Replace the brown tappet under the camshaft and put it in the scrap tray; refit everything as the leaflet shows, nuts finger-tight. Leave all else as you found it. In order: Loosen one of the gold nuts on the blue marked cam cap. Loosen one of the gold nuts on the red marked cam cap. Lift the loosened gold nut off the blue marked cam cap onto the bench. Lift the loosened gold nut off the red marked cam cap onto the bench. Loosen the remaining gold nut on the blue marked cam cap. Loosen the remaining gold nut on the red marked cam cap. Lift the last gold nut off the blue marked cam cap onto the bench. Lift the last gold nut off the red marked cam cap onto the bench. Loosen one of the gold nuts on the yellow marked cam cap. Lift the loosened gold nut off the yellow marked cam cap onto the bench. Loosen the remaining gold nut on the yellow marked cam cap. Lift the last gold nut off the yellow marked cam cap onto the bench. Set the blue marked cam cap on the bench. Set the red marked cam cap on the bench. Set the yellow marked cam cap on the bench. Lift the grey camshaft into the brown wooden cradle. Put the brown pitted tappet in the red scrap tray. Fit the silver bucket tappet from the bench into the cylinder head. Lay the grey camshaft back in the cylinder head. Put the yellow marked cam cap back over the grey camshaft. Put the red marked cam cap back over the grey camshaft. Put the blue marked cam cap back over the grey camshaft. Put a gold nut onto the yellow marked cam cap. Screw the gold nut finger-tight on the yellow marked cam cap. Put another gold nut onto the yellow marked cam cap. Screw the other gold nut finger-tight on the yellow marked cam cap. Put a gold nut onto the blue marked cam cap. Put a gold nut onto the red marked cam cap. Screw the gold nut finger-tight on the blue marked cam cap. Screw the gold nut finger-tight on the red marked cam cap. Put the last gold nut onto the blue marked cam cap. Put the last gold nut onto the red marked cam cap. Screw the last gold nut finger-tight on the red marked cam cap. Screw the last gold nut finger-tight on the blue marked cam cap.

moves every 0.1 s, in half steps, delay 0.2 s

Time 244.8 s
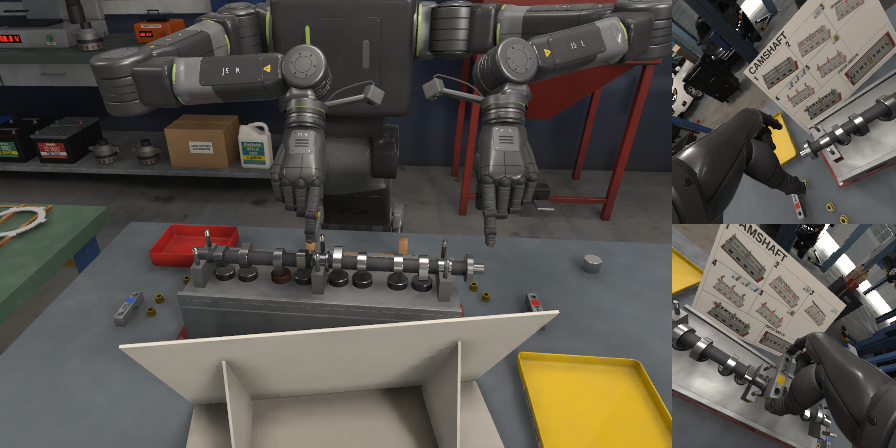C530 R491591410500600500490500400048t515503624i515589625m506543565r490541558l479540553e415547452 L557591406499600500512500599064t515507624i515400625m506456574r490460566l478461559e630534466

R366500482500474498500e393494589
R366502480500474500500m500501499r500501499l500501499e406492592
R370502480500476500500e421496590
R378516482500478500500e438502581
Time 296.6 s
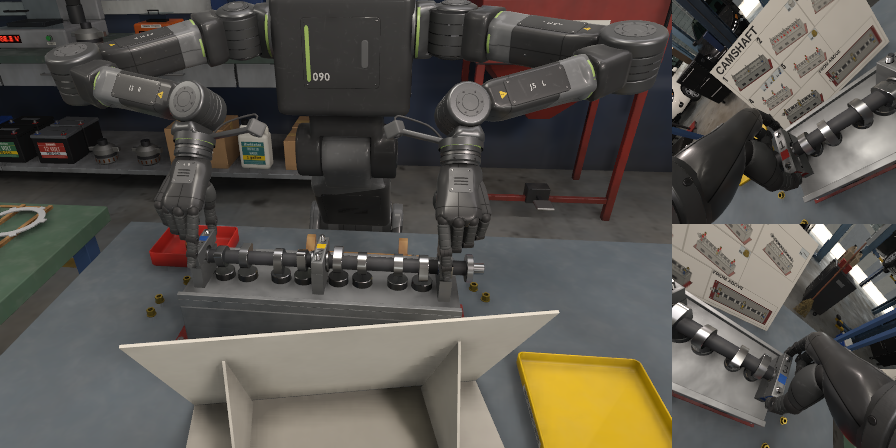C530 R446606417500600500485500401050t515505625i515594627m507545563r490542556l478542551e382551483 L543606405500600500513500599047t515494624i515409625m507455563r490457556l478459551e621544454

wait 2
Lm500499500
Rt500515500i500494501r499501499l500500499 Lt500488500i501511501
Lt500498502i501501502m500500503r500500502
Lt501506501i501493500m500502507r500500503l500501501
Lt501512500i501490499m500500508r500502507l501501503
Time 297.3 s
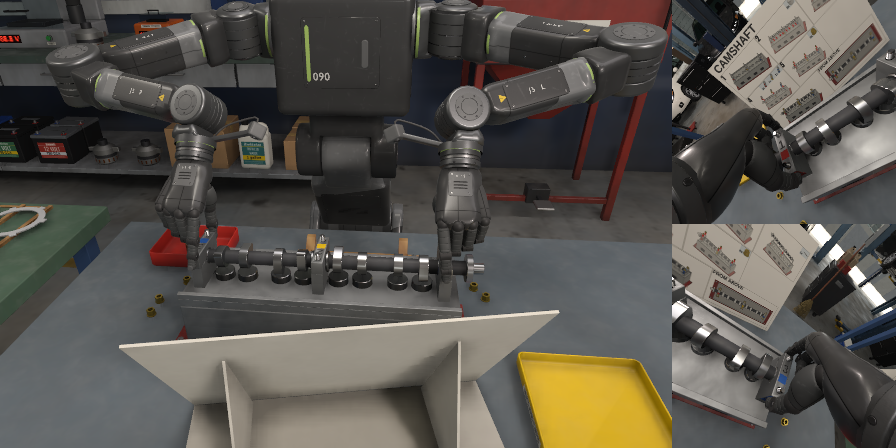C530 R446607417500600499485499401050t515505625i515594627m507545563r490542556l478542551e382552483 L543607406500600500513500599047t515494624i515409625m507455563r490457556l478459551e621544454

Lt500515498i500491498m499500506r500502508l501503506
Lt500513498i500492498m499500506r500502506l501501506
Lr500501503
Lt500503499i500497499r500500502l500500503
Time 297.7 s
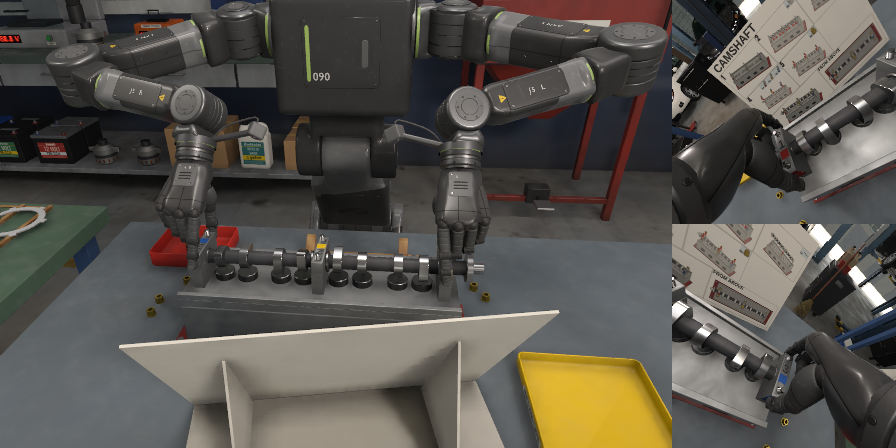C530 R446607417500600499485499401049t515505625i515594627m507545563r490543556l478542551e382552483 L543607406500600500513500599063t515505625i515399625m507456571r490459562l479460554e621544454

Lr500500501
Rt501514500i501494501
Rt501510501i501497501m500500501
Rt500499501i500503499m500499504r500499502l500500501
Rt500493501i500509498m500500506r501497503l501499503
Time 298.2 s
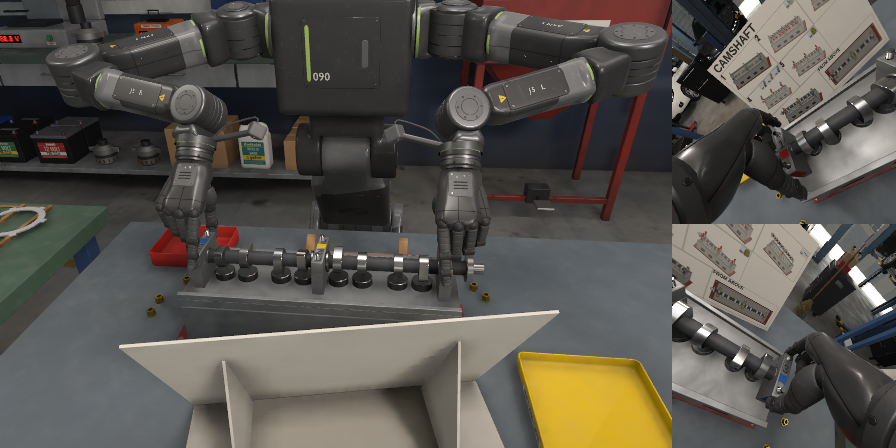C530 R446607417500600499485499401050t515505625i515595627m507545563r490543556l478542551e382552483 L543607406500600500513500599072t515512623i515394624m506456575r490460566l479461559e621544454

Rt500486499i500511497m500501507r501497506l501497504
Rt500485497m500500506r500499505l501498507
Rm500499505r500500504
Rm500499504r500500502
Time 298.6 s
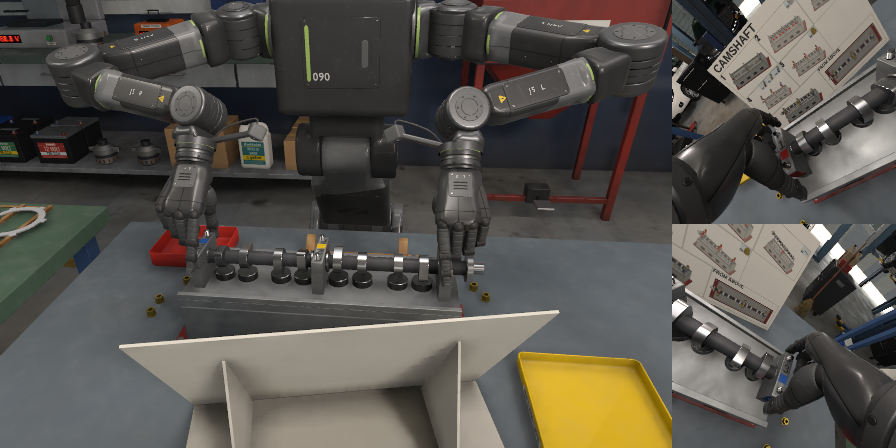C530 R446607417500600500485500401063t515496625i515602625m507545570r490540560l479540554e382552483 L543607405500600500513500599072t515512623i515394624m506456575r490460566l479461559e621544454

Rr500500502l500500502
Rr500500502
Rr500500502
Rr500500502
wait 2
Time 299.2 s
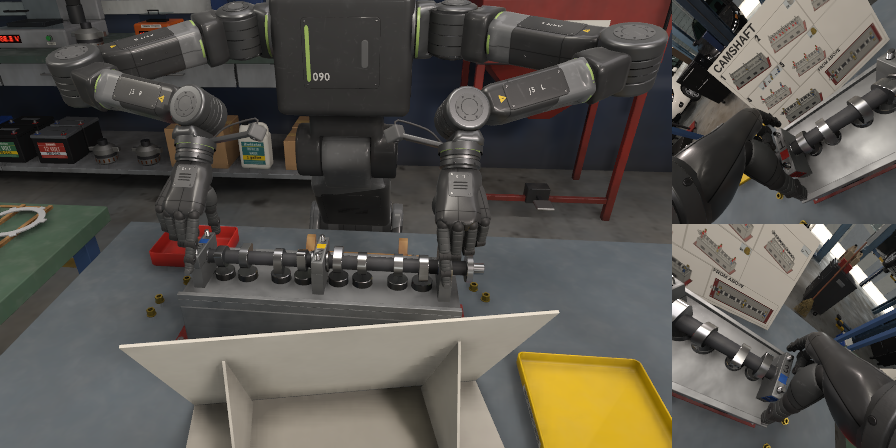C530 R446607417500600500485500401072t515487623i515606624m507544574r490540565l478539559e382552483 L543607405500600500513500599072t515512623i515394624m506456575r490460566l479461559e621544454

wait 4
R500482502t500508502i500497501 L500480502t500492502i500509502
R500464502t500513502i500492502 L500462502t500487502i500515502
R496450503500496500500t500515500i500489501 L503450506498506500500t500485500i500517497
R493452505500490500500t500512497i500488501 L508454513500512500500t500488496i500513492e521472519
R485466508500478500500t500509491i500489494e482474529 L522464527500528500500t500491492i500511485
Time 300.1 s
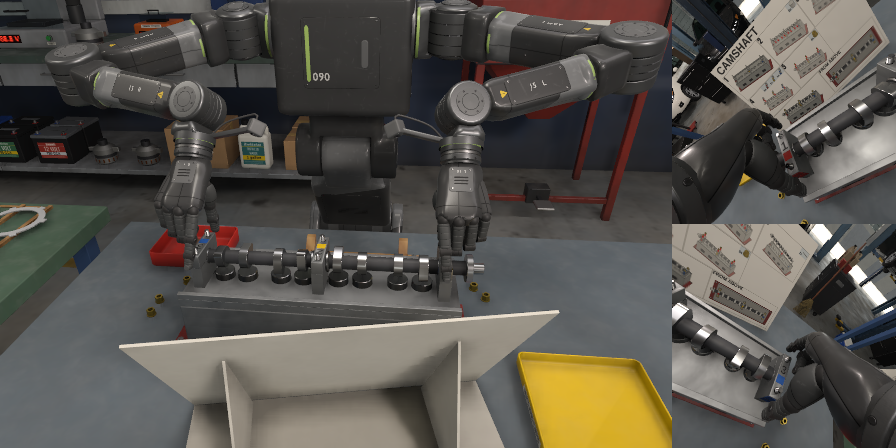C530 R446604417500600500485500401064t515494624i515602625m507544574r490540566l478539559e381551483 L543604405500600500513500599062t515506624i515402625m506456575r490460566l479461559e621543454

R477484511500464500500t501512485i500488488 L534474542500542500500t500489484i501510486
R464506517502446500500t501510486i501488483 L544486555500554500500t500490486i501510491
R455520522502432500500t501511490i501490487 L544494559500558500500t501489489i501503496
R451532523500426498500t500506495i500497493 L539510551500552500500t500496496i500502499
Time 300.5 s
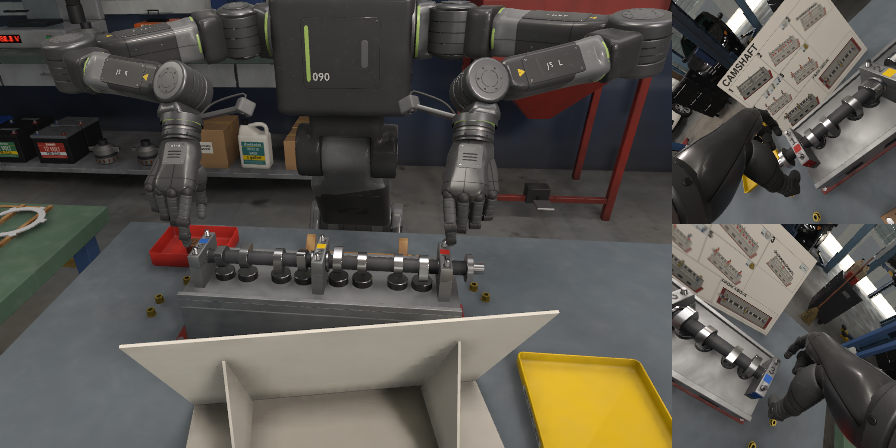C530 R443598418500600500499500400040t515510617i515585620m507544574r490540566l478539559e378546488 L547597410500600500529500596037t516490617i516421612m506456575r490460566l479461559e628539462

R450538521498426498500t500504498i500497498 L534526544500546500500t500497498i500501499
R454550516498430498500t500501499 L532550540500542500500i500502499m500500499
R456566516500432500500t500502499i500496499m500500499r500500499l501500499 L531568536500542500500t500501500i500501500
R456580516500432500500t500499500i500499500m499500500r500500501l501500500 L533586536502540500500t500499500i500501500
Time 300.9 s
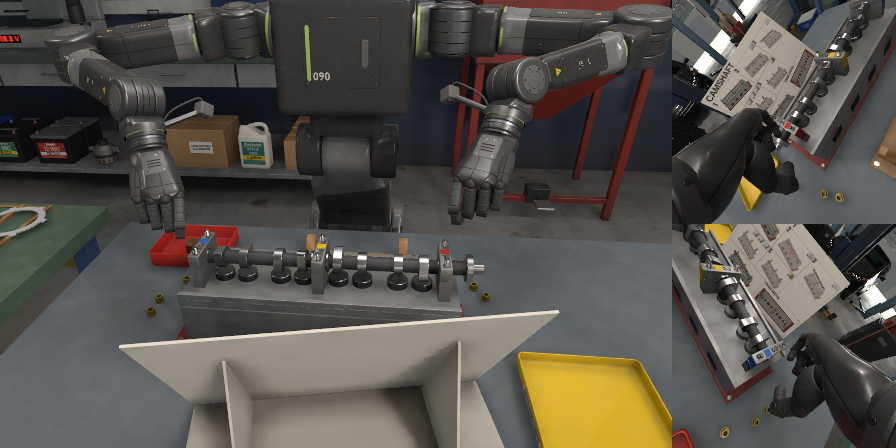C530 R434603422500600501545501411026t516520606i516577607m507544574r490540566l478539559e372546502 L555599420500600500561500579026t516481607i516425608m506456575r490460566l479461559e637540478

R456584518498432500500t500502499i500497499m500500499r500500499l500500499 L531592534500538500500t500496500i500504500m500500499r500500499l500499499
R456586518498430498500t500500501i500500501m500500501r500500501l500500501 L527598533500534500500t501493499i501507498m501500497r500500497l501500497
R456588520500430500500t500501500i500497500m500500499r500500499l499500500 L524600531500532500500t501500500i500501500m500500501r500501500l500500501
R462584517500436500500t501504500i501495499m500500497r500500498l500501498e517534461 L522596527500528500500i499497501r500500501l500500501
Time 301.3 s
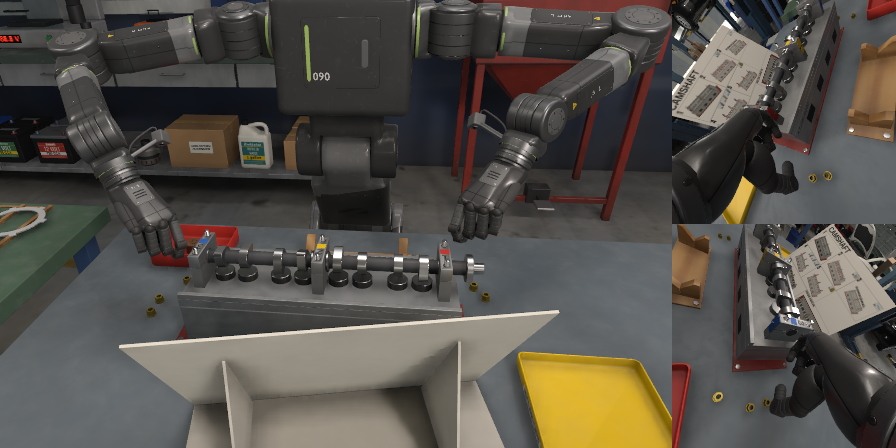C530 R425618425500600501580501440023t516520606i516574607m506544574r490540566l479539559e372549504 L561614428500600500580500559023t516480606i517427607m506456574r490460566l479461559e640543486

R468574515498448500500t500499500i500501500m500499500r500500501l500500501 L519588522500524500500i499495501m500500502
R477558509498464500500m500500501r500500501l501500501 L512572514500516500500
R489544506500482500500 L505552509500510500500i500499500e491510477
R496526503500492500500t500499500i500501500 L503530504e494502483
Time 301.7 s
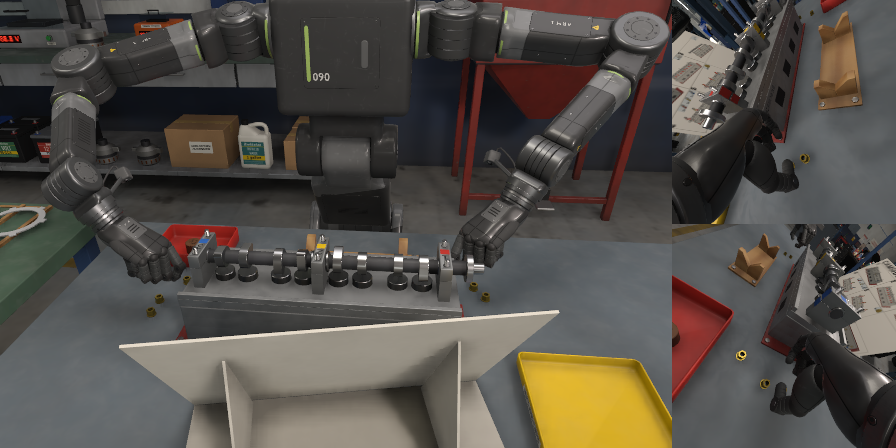C530 R417635429500600500598500479019t516523606i517570607m506544572r490540564l478540558e375556498 L565634433500600500590500543023t517479606i517427608m506456574r490460566l479461559e639546484

hold
R500500500
L500498502
R500498500
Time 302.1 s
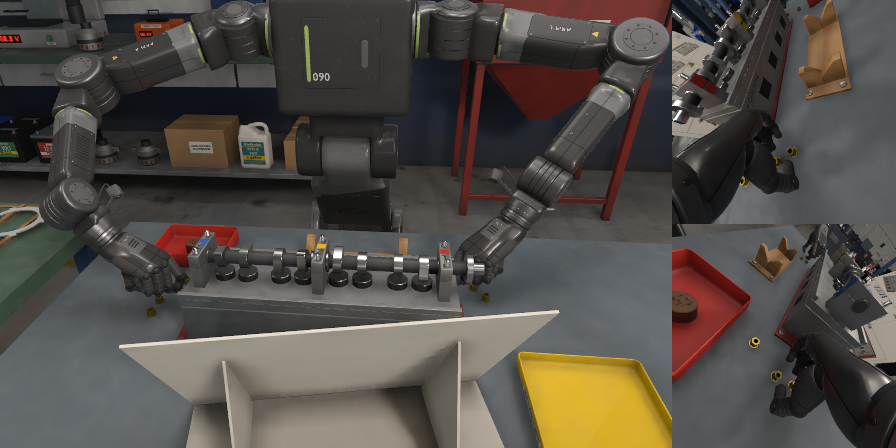C530 R416641430500600500599500488023t516520606i517574607m506544574r490540566l479539560e377559496 L566641434500600500592500539024t517480606i516426608m506456574r490460566l479461559e638548481

R500500500t501503500i500497500
R500508500t501505500i500495500
R500516500500500502500
R500522500i500495500
R500522502t500502500i500496500
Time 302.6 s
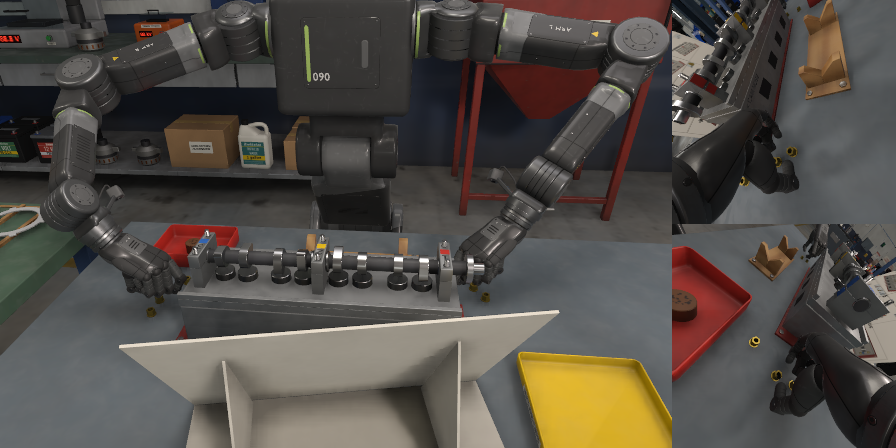C530 R416642429500600500599500488018t517524606i517570607m506544574r490540566l479539560e377560496 L566641434500600500592500539024t517480606i517426608m506456574r490460566l479461559e638548481

R500518500i500495500
R500510500t500502500i500495500
Rt500503500i500495500
Rt501504500i501495500
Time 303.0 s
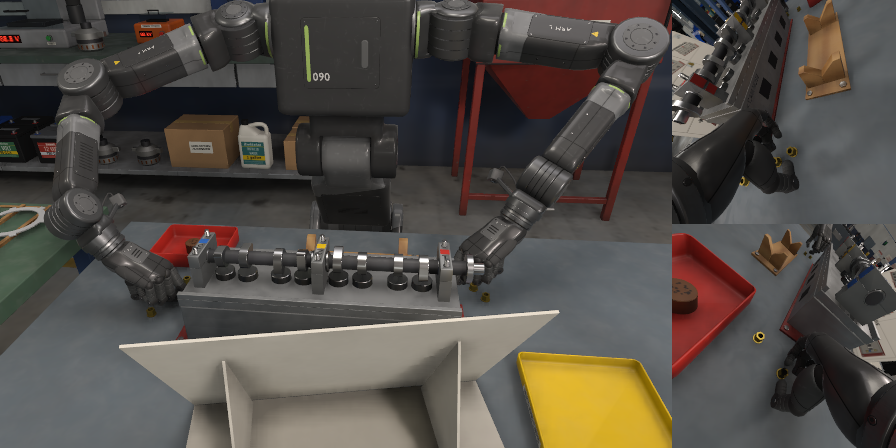C530 R416646429499600500599501488013t517526606i517565607m506544574r490540566l479539560e378562495 L566641434500600500592500539024t517480606i517426608m506456574r490460566l479461559e638548481

Ri501495500
Rt500503500i500495500
Rt500503500i500495500
Rt500503500i501495500
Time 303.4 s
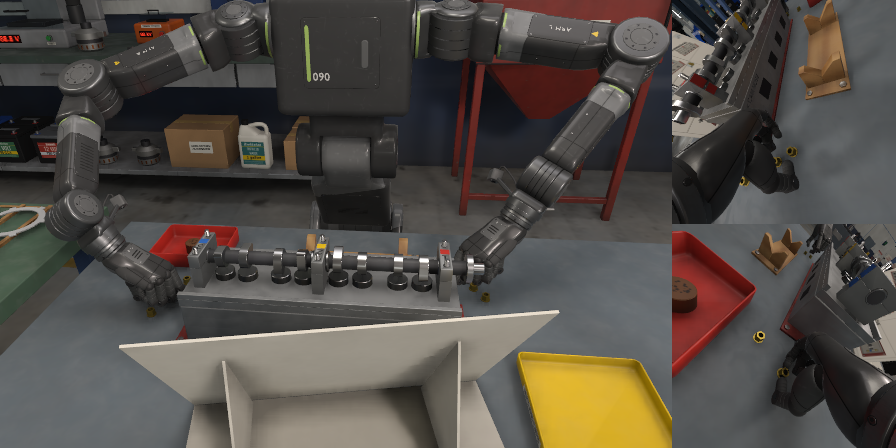C530 R416647429499600500599501488006t518530606i519559608m506544574r490540566l479539560e378562495 L566641434500600500592500539024t517480606i517426608m506456574r490460566l479461559e638548481

Rt500500499i500499500
Rt500502498i500497498m500500499r500500499l500500499
Rt501506497i501495496m500500497r500500497l500500497
R500494500t501507497i502493496
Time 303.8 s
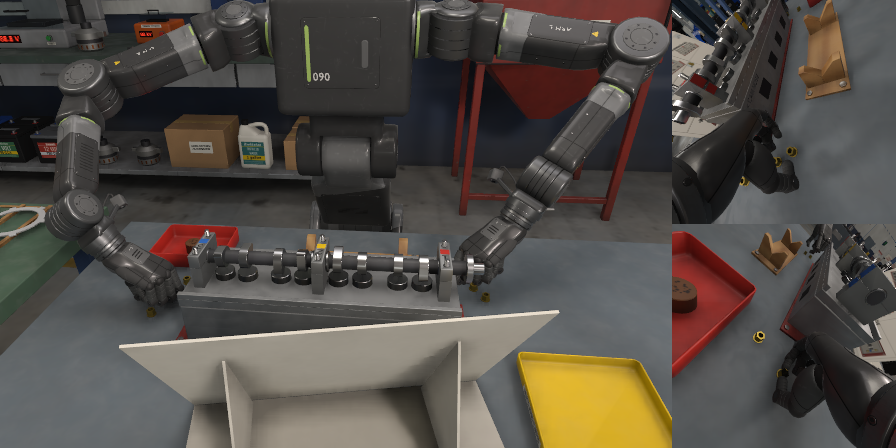C530 R416647429499600500599501488004t517531606i519557608m506544574r490540566l479539560e378562495 L566641434500600500592500539024t517480606i517426608m506456574r490460566l479461559e638548481

R502476500t501507497i502492496m500500497r500500497
R506450497500496500500t500507497m500500497r500500497l501501498
R517420494498486500500m500500497l501501498
R531400490500476500500m500500497r500500497l501501498e496464488
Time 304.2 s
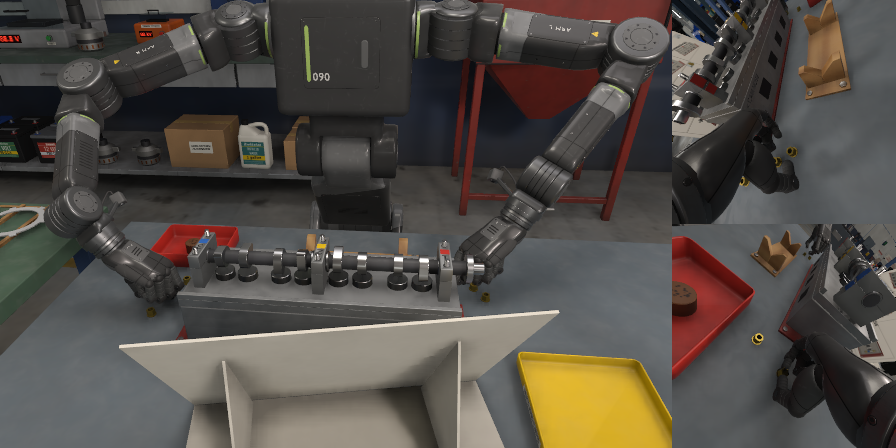C530 R416644429499600500599501488002t518533606i520557608m506544571r490540563l479539557e378561495 L566641434500600500592500539024t517480606i517426608m506456574r490460566l479461559e638548481

R541386488500470500500m500500497r500500497l500500498e501460476
R544382486502468500500e506462469
R546380486500466500500i501491495m500500497r500501497l500500498e511466462
R548386483500462500500e518466453
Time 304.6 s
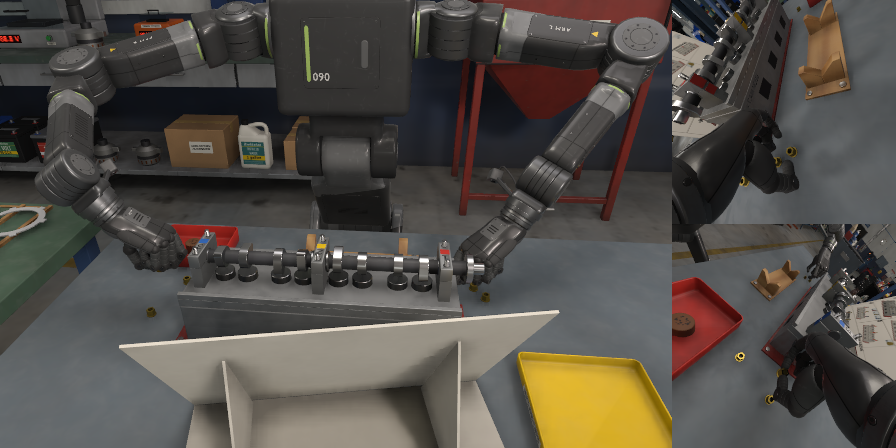C530 R422624427499600499600501504002t518534606i520557608m506544567r491540559l479540554e377555493 L566641434500600500592500539024t517480606i517426608m506456574r490460566l479461559e638548481

R554408484502458500500
R564432481502452500500t501506497i500491495m500501498r499501499l500501499
R581456475502438500500
R595474469500426500500
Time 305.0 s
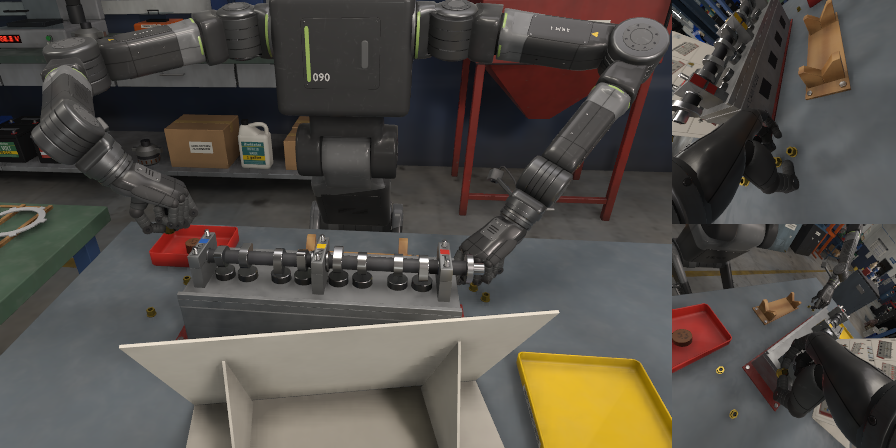C530 R433604424499600499595501531002t518534606i521557608m506544564r491541557l479540552e380548485 L566641434500600500592500539024t517480606i517426608m506456574r490460566l479461559e638548481

R610488465500416500500r500501499l500501499e611496382
R618494464500410500500e632492385
R622496463500406500500e653492392
R622498463500406500500e669490408
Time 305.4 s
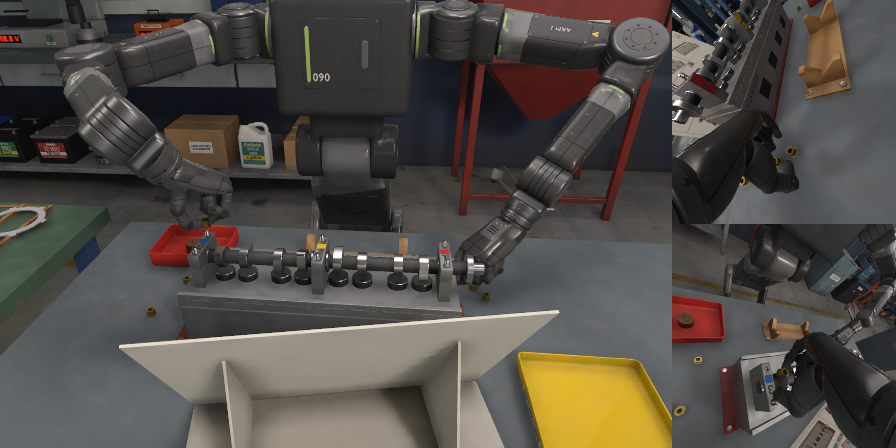C530 R452599418500600500567500574002t518534606i519557608m506545563r490542556l478542551e396548465 L566641434500600500592500539024t517480606i517426608m506456574r490460566l479461559e638548481

R620498465498406500500e679474425
R618496466498408500500e687472448
R610498467498412500500e686472472
R595500473498424500500e674470490
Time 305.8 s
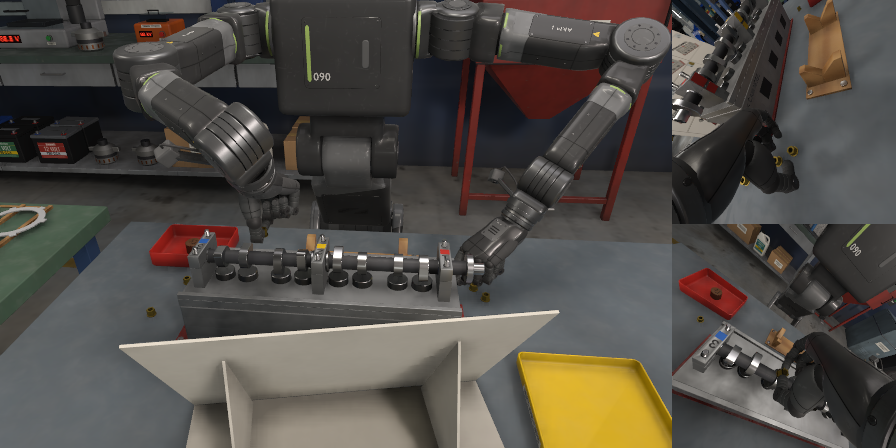C530 R476599410500600500509500600002t518534606i519557608m506545563r490542556l478542551e428545447 L566641434500600500592500539024t517480606i517426608m506456574r490460566l479461559e638547481

R564508481498446500500e630480504
R535512489498470500500e580496509
hold
R502504500498496498500
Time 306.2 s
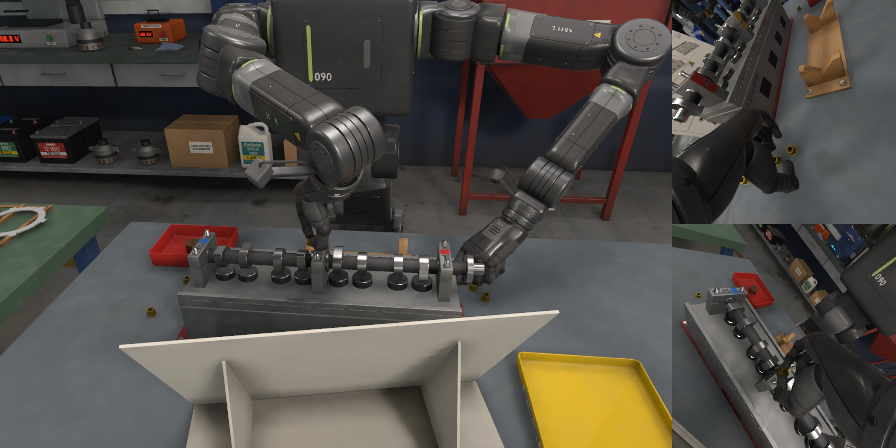C530 R493600405500600500464500593002t518534606i519557608m506545563r490542556l478542551e461540444 L566641434500600500592500539024t517480606i517426608m506456574r490460566l479461559e638547481

hold
R498498502
hold
hold
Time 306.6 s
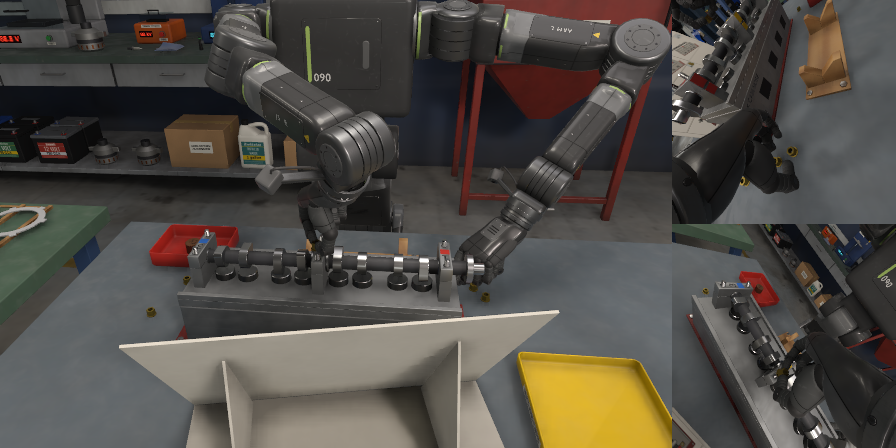C530 R494601404501600500461501592002t518534606i519557608m506545563r490542556l478542551e465540444 L566641434500600500592500539024t517480606i517426608m506456574r490460566l479461559e638548481

hold
R497498505
hold
hold
hold
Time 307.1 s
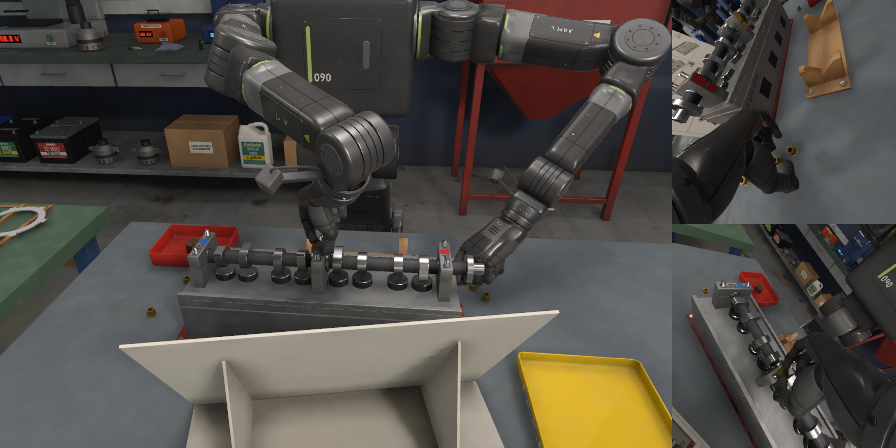C530 R494601405501600499461501592002t518534606i519557608m506545563r490542556l478542551e464540444 L566641434500600500592500539024t517480606i517426608m506456574r490460566l479461559e638548481

R499508504500500502500
R499516504
R499518504
R498512502500500500500
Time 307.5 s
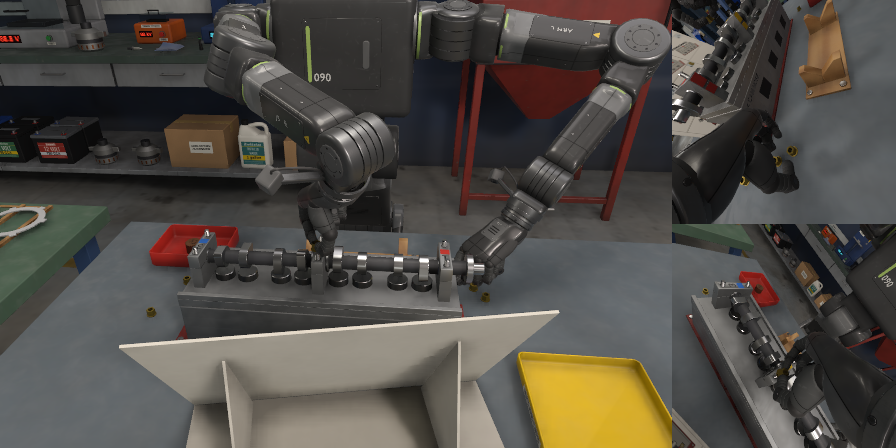C530 R494602405500600499461501592002t518534606i519557608m506545563r490542556l478542551e464540444 L566641434500600500592500539024t517480606i517426608m506456574r490460566l479461559e638548481

R498506502
hold
hold
hold
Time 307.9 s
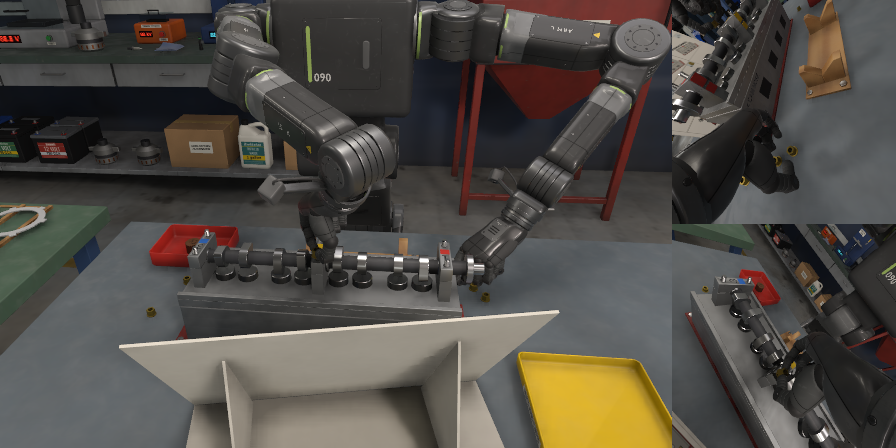C530 R494605405500600500461500592002t518534606i519557608m506545563r490542556l478542551e465542444 L566641434500600500592500539024t517480606i517426608m506456574r490460566l479461559e638548481

R498500502500524500500
R498502502500554500500e486522498
R498502500500586500500
R498502498500608498500
R498502498500620498500
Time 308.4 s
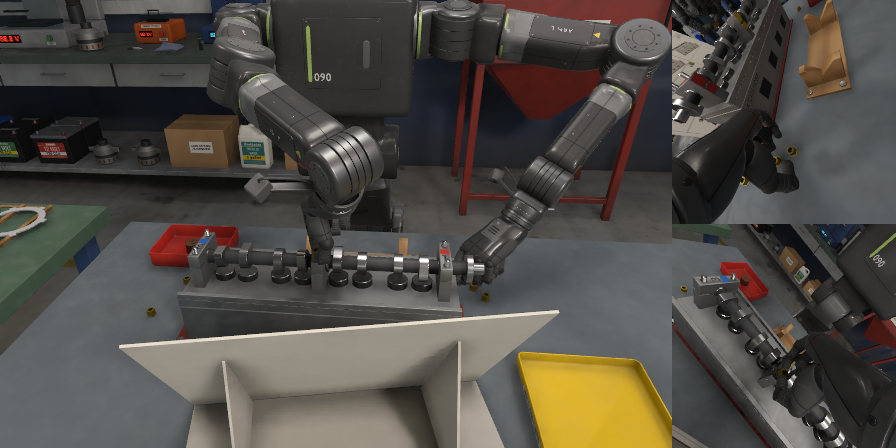C530 R494605405499600500483500599002t518533607i519557608m506545563r490542556l478542551e464544444 L566641434500600500592500539024t517480606i517426608m506456574r490460566l479461559e638548481

R497500496500624498500e365506504
R496500499500624500500
R496500499500624500500e360494527 L498498502
R494500499500624498500
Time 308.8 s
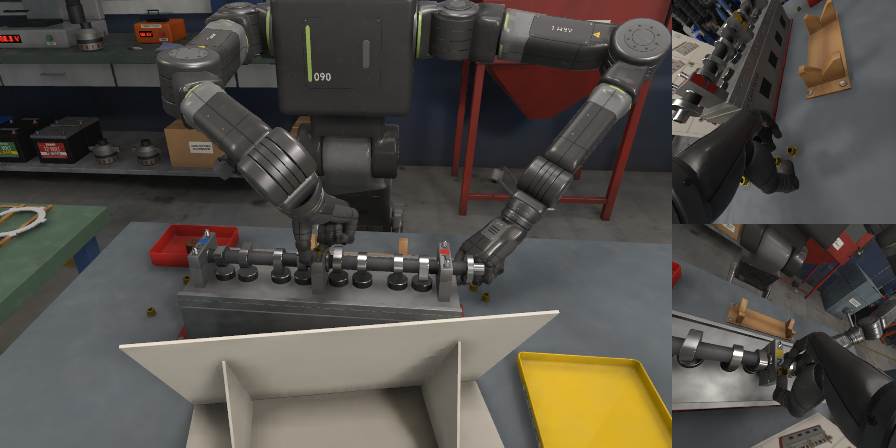C530 R495605404499600500559500581002t518533606i519557608m506545563r490542556l478542551e444547444 L566641434500600500592500539024t517480606i517426608m506456574r490460566l479461559e638548481

R494500499500620498500e386474540
R494500501500608498500
R494500501500598498500e441444528
R494500503498586498500
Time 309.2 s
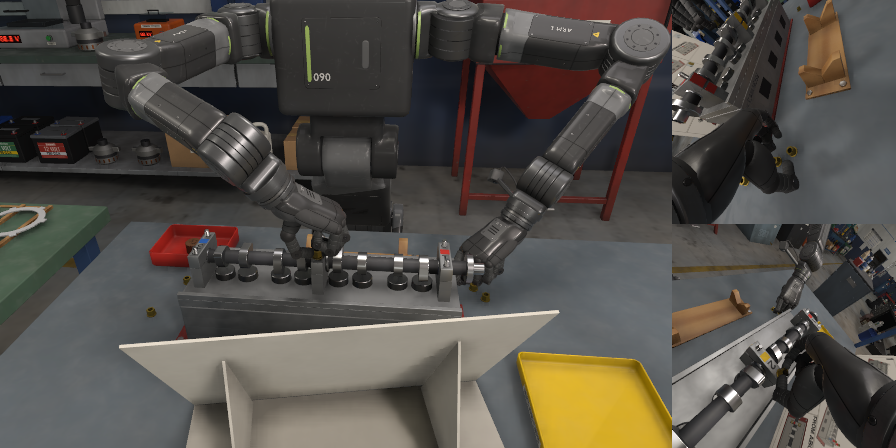C530 R494605403499600501599501512002t518533606i519557608m506545563r490542556l478542551e419544450 L566641434500600500592500539024t517480606i517426608m506456574r490460566l479461559e638548481

R494500503498572498500
R494500503500560500500
R494500503500554500500
R495500505500552500500e522438501
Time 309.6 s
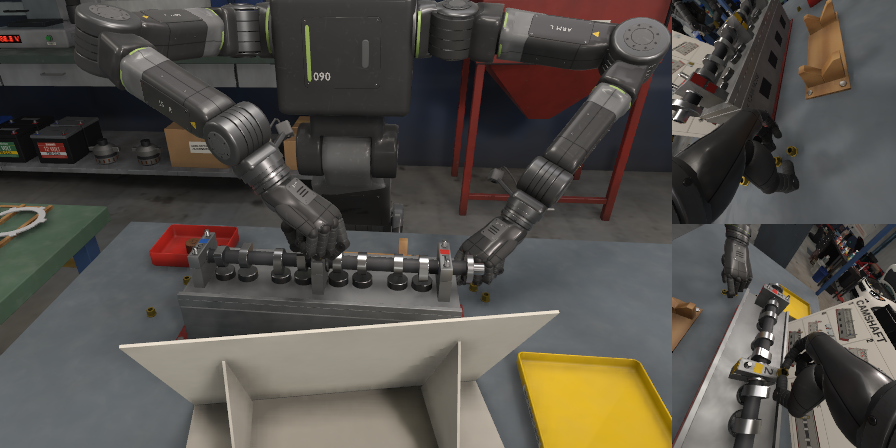C530 R494605403500600500590500457002t518533606i519557608m506545563r490542556l478542551e411532454 L566641434500600500592500539024t517480606i517426608m506456574r490460566l479461559e638547481

R495502505502556500500e508478501
R497502506502560500500e492522499
R497502505500566500500e485552496
R497502505500570500500e495564491 Le500498500
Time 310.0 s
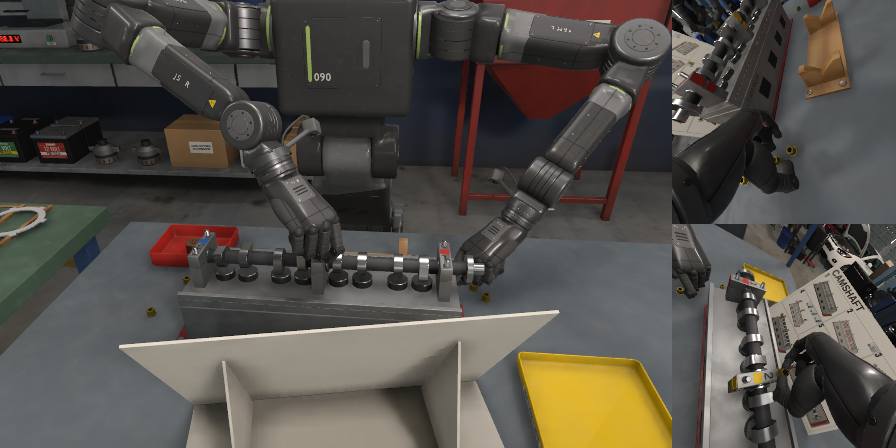C530 R493605403500600500569500427002t518534606i519557608m506545563r490542556l478542551e414522454 L566641434500600500592500539024t517480606i517426608m506456574r490460566l479461559e638548481

R495500505500586500500
R495500507500606500500
R497500506500620502500
R497500506500624502500e599522460
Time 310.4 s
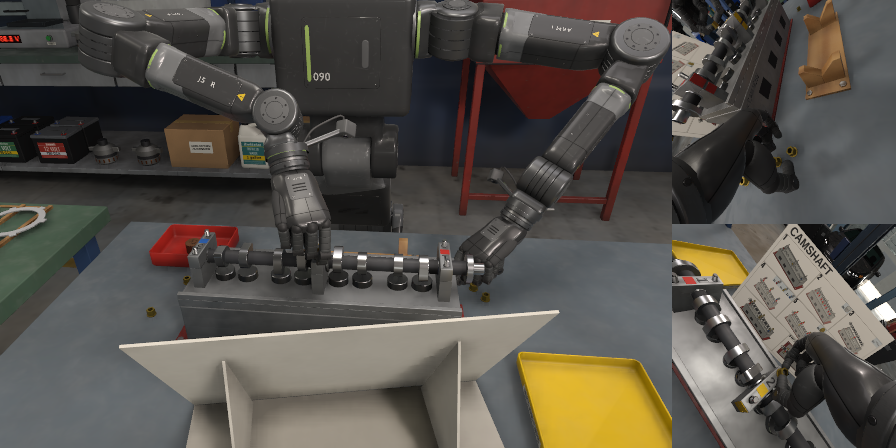C530 R493605403501600500523500403002t518534606i519557608m506545563r490542556l478542551e413531453 L566641434500600500592500539024t517480606i517426608m506456574r490460566l479461559e638548481

R497500506500622502500
R499500506500624502500e603516474
R499500506502626500500e602518480
R501500506502626500500
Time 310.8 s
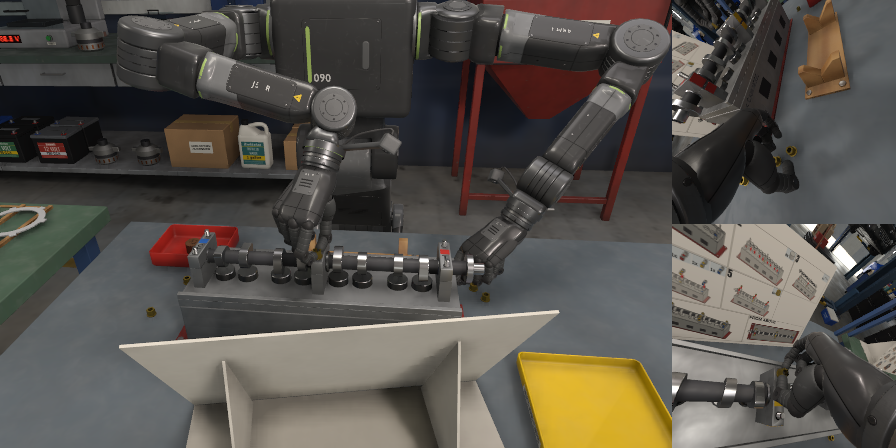C530 R492605404501600499444499417002t518533606i519557608m506545563r490542556l478542551e430536446 L566641434500600500592500539024t517480606i517426608m506456574r490460566l479461559e638548481

R501500506502624500500
R501500506502618500500e576540498
R501500504502580500500
R501500504504538499500
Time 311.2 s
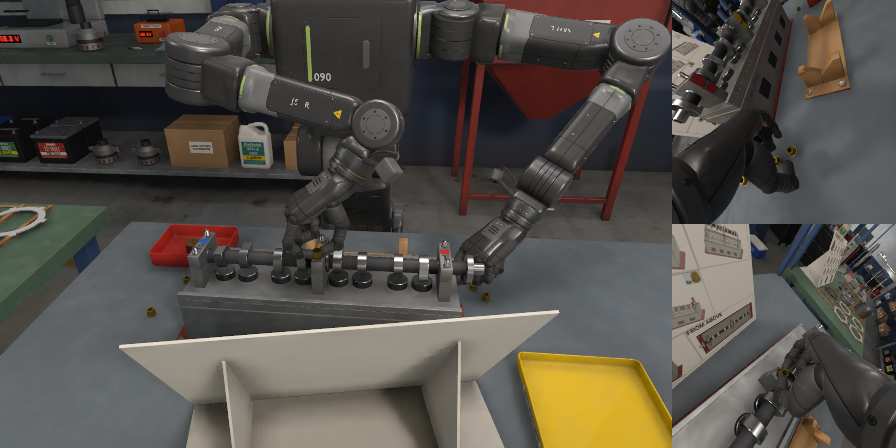C530 R493605405500600498401500486002t518533607i519557608m506545563r490542556l478542551e448542443 L566641434500600500592500539024t517480606i517426608m506456574r490460566l479461559e638548481

hold
hold
R498500502
R498500502500498500500t501504499i501495497
